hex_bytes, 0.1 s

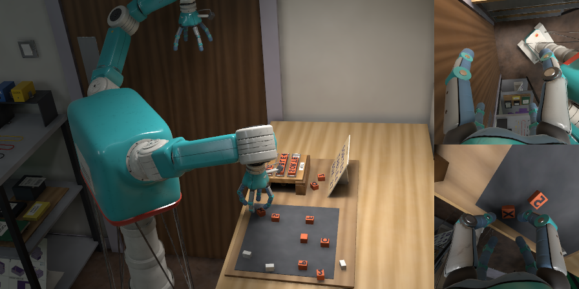R 12 1034 1396, -8 100 -4, -34 -6 -94, 51, tips 0 -32 123, 33 0 124, 0 32 123, -32 0 123. L -165 674 1962, 0 100 0, 44 0 -90, 126, tips 0 73 123, 73 0 123, 0 -73 123, -73 0 123. Base. Camera 1092, -5 50 87, 99 11 0

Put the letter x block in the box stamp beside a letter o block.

8008058027FF8047E9981800800800800800800800800800800800800800800800800800800000800800800800800800800800800800800800800800800
